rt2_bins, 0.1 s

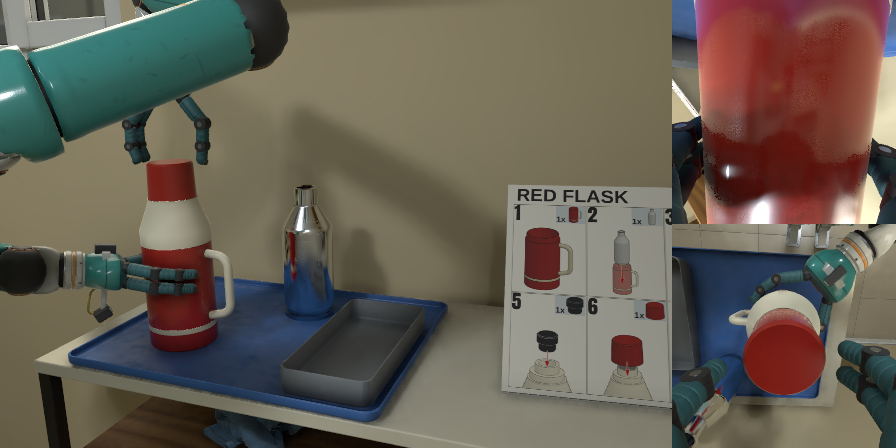R 453 -161 317, -1 1 -100, -10 99 1, 91, tips 0 -56 145, 12 52 146, -12 52 146. L 452 -162 126, 72 -68 -15, 69 73 1, 114, tips 0 67 146, 12 -65 147, -12 -65 147. Base. Camera -357 -781 431, 90 38 -23, 38 -92 -3

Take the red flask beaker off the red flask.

0 128 127 122 128 128 128 89 128 129 128 128 127 128 128 127 128 128 128 128 128 128 128 36 128 127 128 128 129 128 128 129 128 128 128 128
